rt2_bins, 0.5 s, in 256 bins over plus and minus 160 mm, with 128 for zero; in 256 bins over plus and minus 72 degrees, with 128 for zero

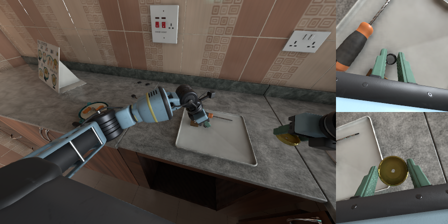R 507 -283 150, 51 -3 -86, -6 -100 0, 57. L 598 -49 31, 23 -55 -80, -92 -40 0, 21. Base. Head 17 43. Camera 189 25 445, 70 22 -68, 30 -95 0

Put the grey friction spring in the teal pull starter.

0 128 128 128 128 128 128 146 124 141 180 133 133 147 255 128 128 128 128 128
